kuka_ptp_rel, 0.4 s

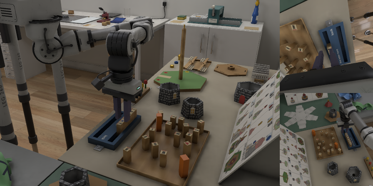R joints -47 96 80 124 79 95 16, 619 -104 79, 0 0 -100, -100 7 0, 21. Torso joints 517. Camera 987 -705 495, -41 80 -43, 89 46 0

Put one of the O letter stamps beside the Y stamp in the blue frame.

PTP_REL {A1 3.19, A2 -2.13, A3 0.50, A4 -14.68, A5 3.89, A6 2.80, A7 48.72}
